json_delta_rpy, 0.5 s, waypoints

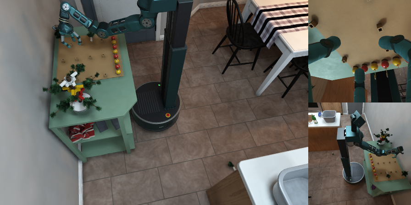R 598 -110 1029, -16 15 -98, -82 -57 5, 66, tips 0 -41 153, 36 21 153, -36 21 153. Base. Camera 302 1114 2048, -13 -52 -85, -98 21 2

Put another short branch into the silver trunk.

{"arm": {"position": {"x": -57.5, "y": -169.2, "z": -68.1}, "rotation": {"roll": -5.8, "pitch": -6.3, "yaw": -6.1}, "thumb": {"thumb_x": 0.0, "thumb_y": -0.2, "thumb_z": 0.0}, "index": {"index_x": 0.4, "index_y": 0.1, "index_z": 0.1}, "middle": {"middle_x": -0.1, "middle_y": 0.4, "middle_z": 0.0}}, "base": {"forward": -0.1, "left": 0.0, "turn_left": 0.0}}
